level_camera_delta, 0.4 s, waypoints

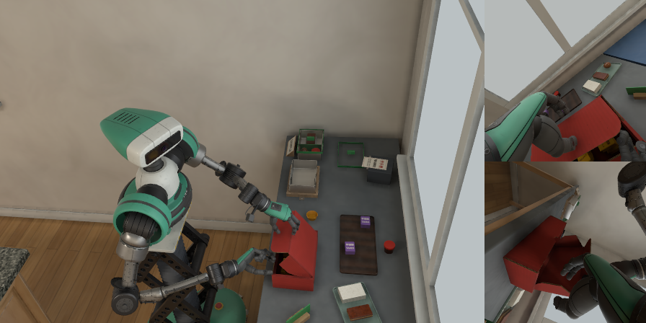R -33 1465 1130, 95 24 -19, 21 -5 98, 41, tips 16 19 124, 24 76 126, 6 75 125, -10 41 62, -21 40 56. L 35 1384 1228, 16 99 -3, -97 16 19, 44, tips 15 -17 124, 23 -76 125, 6 -77 125, -10 -40 66, -21 -39 60. Base. Camera 1607, -6 64 77, 100 10 0

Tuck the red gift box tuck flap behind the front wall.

R504502456521508529514t500494500i500506500m501506500r500500503l500500503 L501500500500500500501t500501500i500500500r500500500l501500500 B500500500
